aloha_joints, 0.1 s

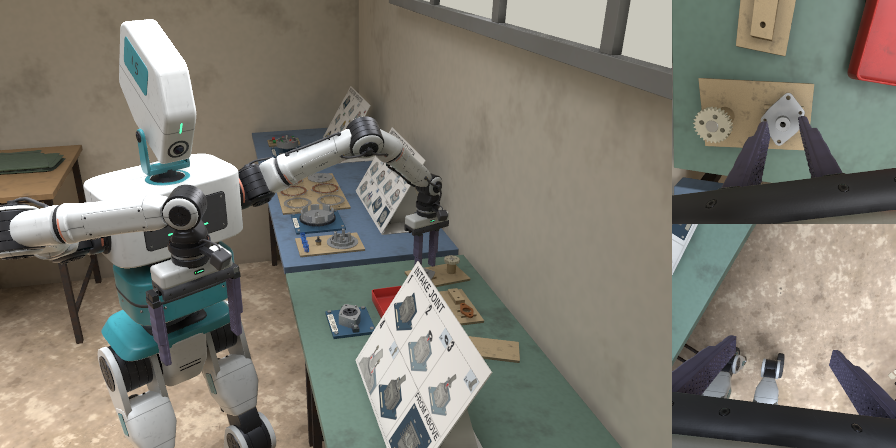R joints 121 28 -103 80 -64 98 -130, 497 -155 1108, 0 0 -100, 0 -100 0, 128. L joints 128 44 121 77 37 49 -100, 231 705 854, 0 0 -100, -16 -99 0, 40. Torso joints 350. Base. Camera 1370 -538 1756, -71 56 -42, 63 78 -2
[2.229, 0.762, 2.116, 1.344, 0.648, 0.861, -1.751, 0.31, 2.119, 0.493, -1.793, 1.390, -1.109, 1.706, -2.268, 1.00, 0.350, 0.000, 0.000, 0.000]

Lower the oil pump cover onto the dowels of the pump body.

[2.193, 0.791, 2.158, 1.329, 0.653, 0.830, -1.753, 0.31, 2.119, 0.494, -1.793, 1.391, -1.109, 1.705, -2.268, 1.00, 0.350, 0.000, 0.000, 0.000]
